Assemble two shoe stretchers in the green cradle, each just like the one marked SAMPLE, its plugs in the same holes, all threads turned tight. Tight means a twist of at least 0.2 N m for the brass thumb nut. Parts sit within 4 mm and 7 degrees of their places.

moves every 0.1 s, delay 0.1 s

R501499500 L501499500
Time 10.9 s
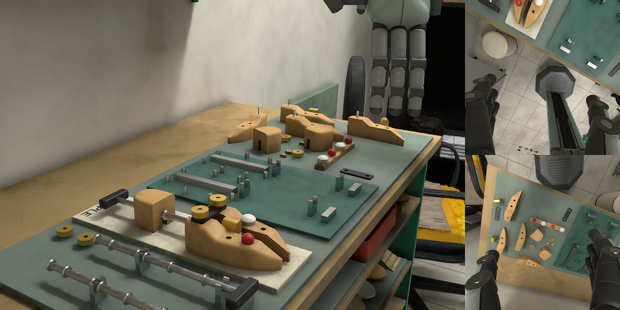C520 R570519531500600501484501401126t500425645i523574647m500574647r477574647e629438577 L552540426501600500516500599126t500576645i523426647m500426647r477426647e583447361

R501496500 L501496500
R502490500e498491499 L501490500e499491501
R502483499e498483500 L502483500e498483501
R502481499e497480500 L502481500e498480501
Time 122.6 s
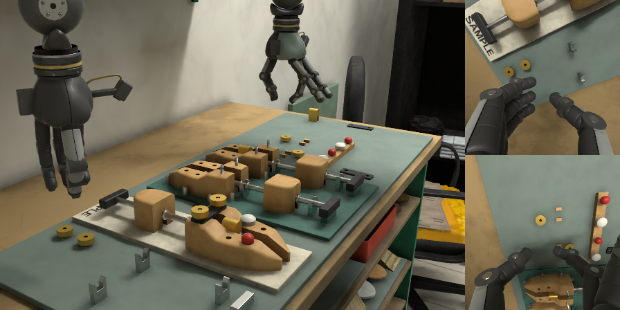C520 R531572552501600500584499446030t500475645i523602630m500523646r477602630e598472545 L443570417501600500548499412019t500519645i523482647m500482647r477482647e483475358

R528499552500498500500
R528500550501498500500i500502498
R529500551501498500500
R528503550
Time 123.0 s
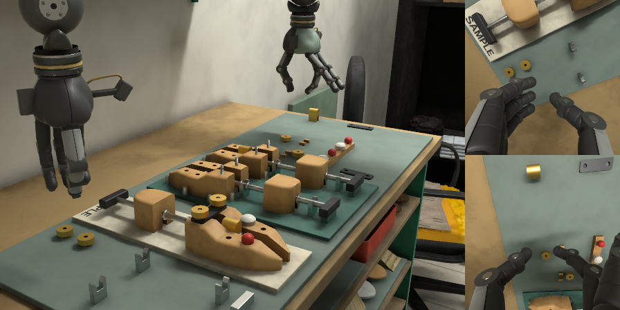C520 R543572575501600500586499449030t500475645i523601631m500523646r477602629e607473549 L443570417501600500548499412019t500519645i523482647m500482647r477482647e483475358

R527508550500499500500
R525517545
R522524538501499501500e491525500
R514527523e491528499
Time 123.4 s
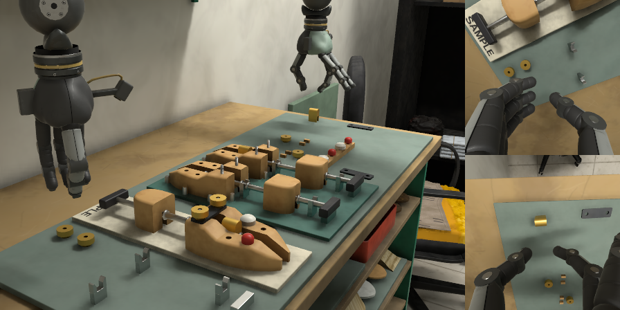C520 R555577596501600499587499450030t500475645i523601631m500523646r477602629e608478550 L443570417501600500548499412019t500519645i523482647m500482647r477482647e483475358

R507524509501499500500e490525498
R503514501e492515497
R501503499e494506498
Re494501498
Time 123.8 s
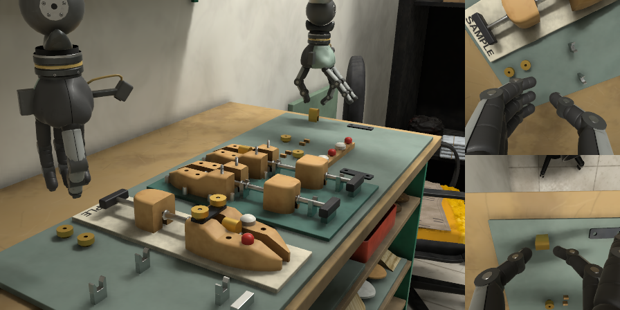C520 R557586601501600499587499451030t500475645i523601631m500523646r477602629e606487550 L443570417501600500548499412019t500519645i523482647m500482647r477482647e483475358

hold
hold
hold
hold
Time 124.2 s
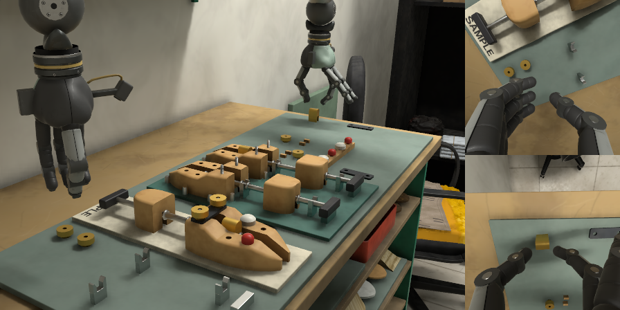C520 R557586601501600500587499451030t500475645i523601631m500523646r477602629e606487550 L443570417501600500548499412019t500519645i523482647m500482647r477482647e483475358

R500499497
hold
hold
hold
R501506498t500497500m500503500
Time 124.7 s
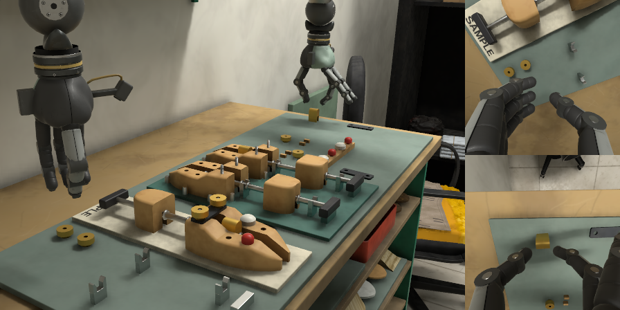C520 R557586600501600500587499451030t500475645i523601631m500523646r477602629e606487550 L443570417501600500548499412019t500519645i523482647m500482647r477482647e483475358

R501513497
R501516497
R501513498
R502507498
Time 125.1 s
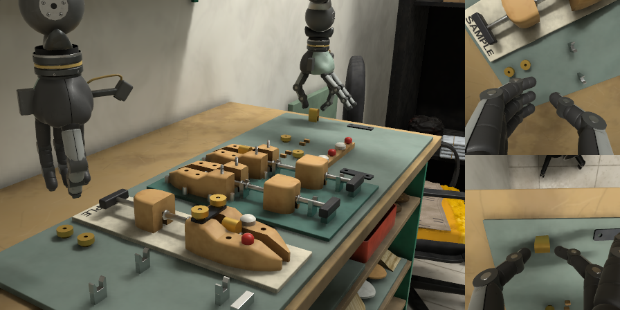C520 R557591600501600500587499451035t500473645i523601631m500526646r477602629e605489550 L443570417501600500548499412019t500519645i523482647m500482647r477482647e483475358

hold
hold
hold
Rt500502500i500502498m500499500
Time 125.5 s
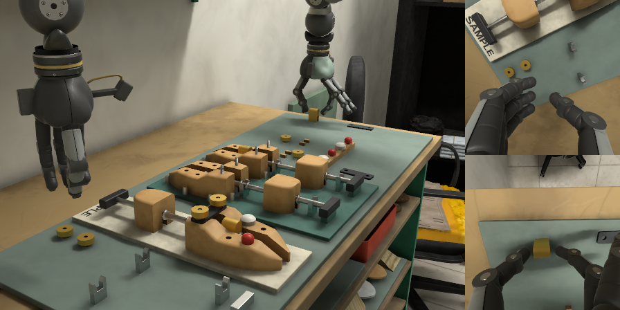C520 R557593600501600500587499451036t500473645i523601631m500526646r477602629e605490550 L443570417501600500548499412019t500519645i523482647m500482647r477482647e483475358

Rt500505500m500496500
hold
Rt500505500m500496500
Rt500505500m500496500
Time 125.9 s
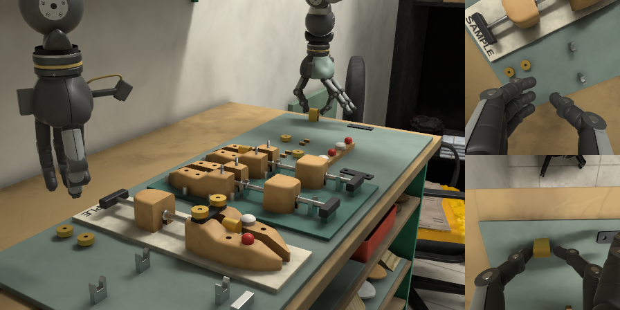C520 R557593600501600500587499451029t500476645i523600631m500523646r477602629e605490550 L443570417501600500548499412019t500519645i523482647m500482647r477482647e483475358

Rt500505500m500496500
Rt500505500m500496500
Rt500505500m500496500
Rt500502499m500498499
Rt500506498i500500499m500490497r500497503
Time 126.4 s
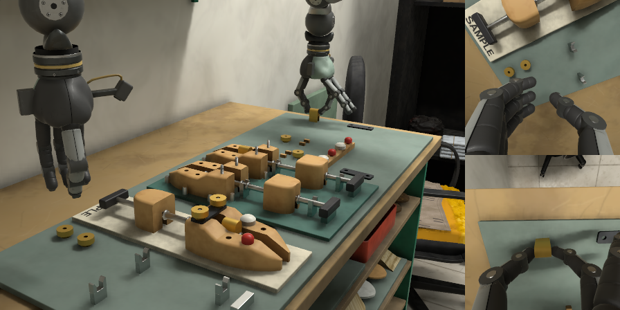C520 R557593600501600500587499451021t500481645i523600631m500520647r477602629e605490550 L443570417501600500548499412019t500519645i523482647m500482647r477482647e483475358

Rt500510496i500497502m500483494r500495505
Rt500512495i500494505m500481492r500494505
R501496498t500513495i500494504m500481493r500494505
R500485497i500496503r500494505
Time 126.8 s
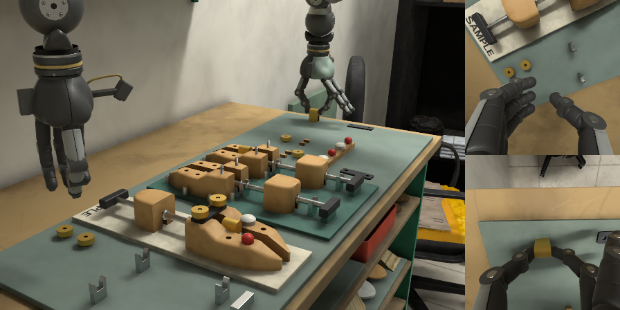C520 R557593600501600500587499451019t500481645i523595636m500518646r477599633e605490550 L443570417501600500548499412019t500519645i523482647m500482647r477482647e483475358

R497471493i500497502r500493505
R491460481500501500500i500494504
R484457467i500496503r500494504
R478466455r500494504
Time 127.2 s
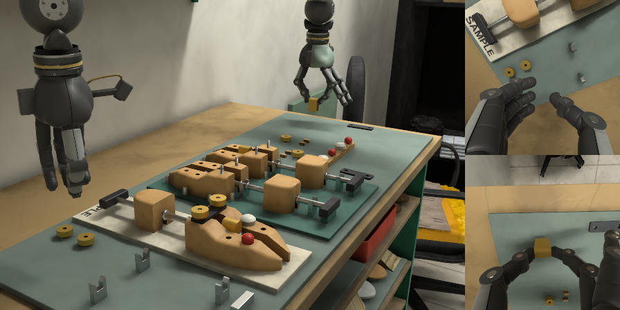C520 R555582597500600500587500451018t500482645i523590639m500518646r477591638e608484551 L443570417501600499548499412019t500519645i523482647m500482647r477482647e483475358

R472478447
R469489443500501500500i500501499
R470495444
R470498443e476493491
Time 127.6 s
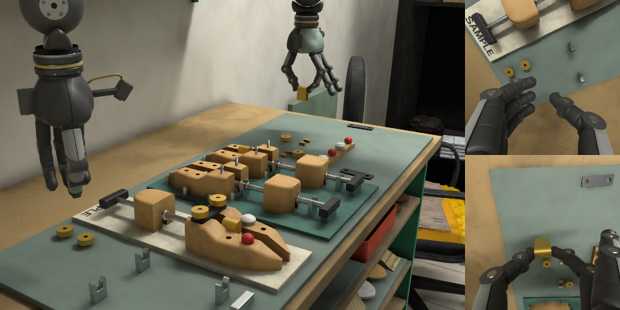C520 R543572576500600501586500450018t500482645i523588641m500518646r477586642e609478550 L443570417501600500548499412019t500519645i523482647m500482647r477482647e483475359

R470499442499501500500e471491488
R470499443
R470499443
R470499443e465498482
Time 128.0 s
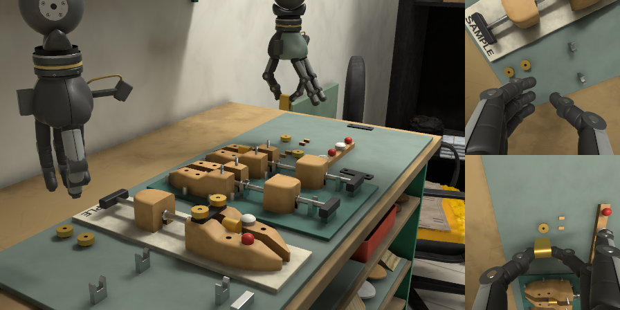C520 R529572551501600500586500449018t500482645i523585643m500518646r477585642e599475546 L443570417501600500548499412019t500519645i523482647m500482647r477482647e483475358

R470499442499501500500e463494478
R470498443e460497474
R470499443e461501472
R469499442500501501500
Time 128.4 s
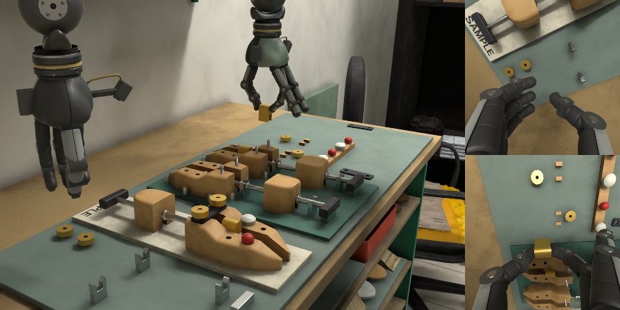C520 R516572527501600500585499448018t500482645i523585643m500518646r477585642e584474538 L443570417501600500548499412019t500519645i523482647m500482647r477482647e483475358

R470499443
R471499443e461498459
R471501445e462497454
R471503446
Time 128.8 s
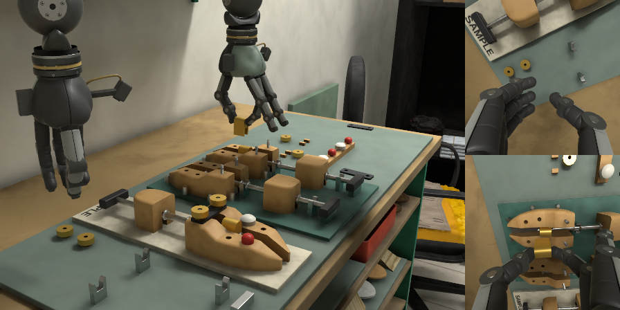C520 R502572502501600500585500447018t500482645i523585643m500518646r477585642e568474523 L443570417501600500548499412019t500519645i523482647m500482647r477482647e483475358

R474507450
R482512464500501500500
R491517480
R497512493
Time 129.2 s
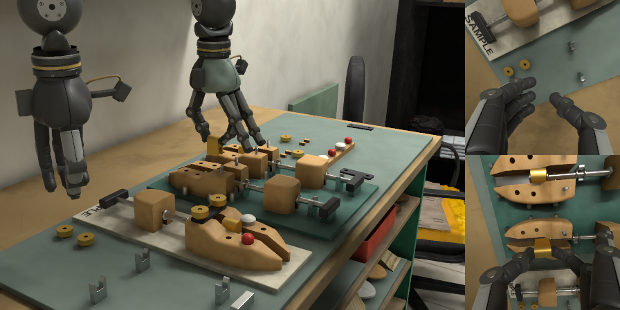C520 R490576481501600500584499446018t500482645i523585643m500518646r477585642e555477505 L443571416501600500548499412019t500519645i523482647m500482647r477482647e483475358

hold
hold
hold
hold
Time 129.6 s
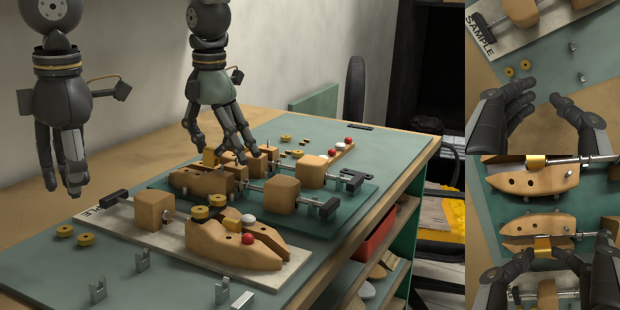C520 R489579480501600500584500446018t500482645i523585643m500518646r477585642e554480503 L443570417501600500548499412019t500519645i523482647m500482647r477482647e483475359

hold
R502499501
R503499502
hold
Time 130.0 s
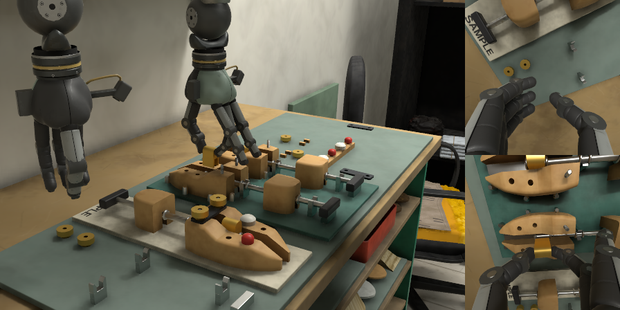C520 R489579480501600500584500446018t500482645i523585643m500518646r477585642e554480503 L443570416501600500548499412019t500519645i523482647m500482647r477482647e483475358

hold
hold
hold
R503499502495500503500
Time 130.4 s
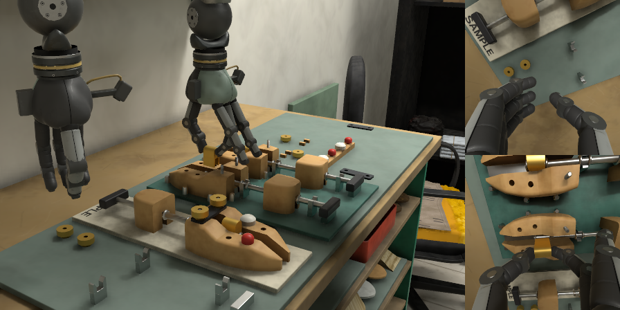C520 R489579480501600500584500446018t500482645i523585643m500518646r477585642e554480503 L443570417501600500548499412019t500519645i523482647m500482647r477482647e483475359

R504499503490500506500
hold
R503499502497500502500
hold
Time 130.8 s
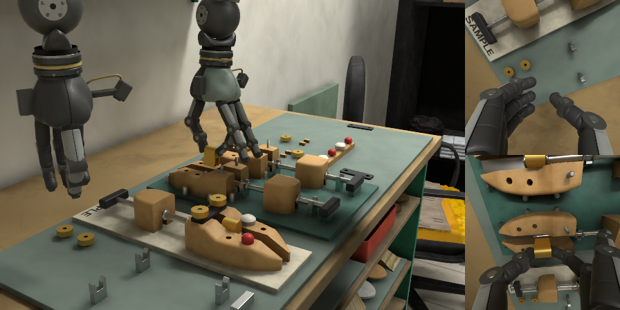C520 R489579481495600492584500446018t500482645i523585643m500518646r477585642e558481512 L443570417501600500548499412019t500519645i523482647m500482647r477482647e483475358

hold
hold
hold
R502500501
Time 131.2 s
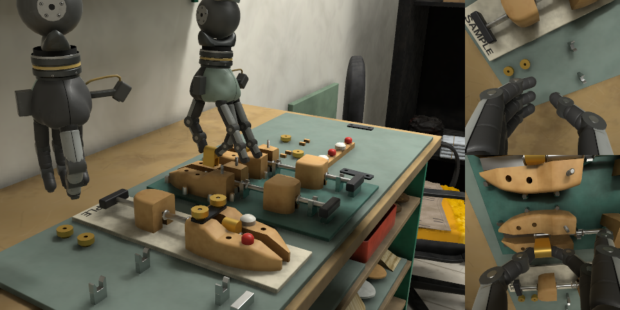C520 R489579480495599491584500446018t500482645i523585643m500518646r477585642e558481512 L443571416501600500548499412019t500519645i523482647m500482647r477482647e483475358

hold
R502501500
R501501500
R501502500
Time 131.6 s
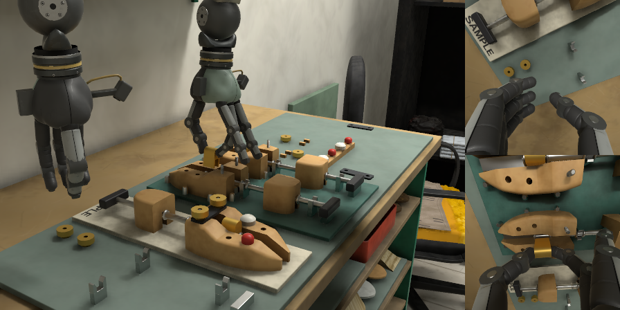C520 R489580480495599491584499446018t500482645i523585643m500518646r477585642e558481512 L443570417501600500548499412019t500519645i523482647m500482647r477482647e483475359

R502502500
R502503500
R502504500
R502498500
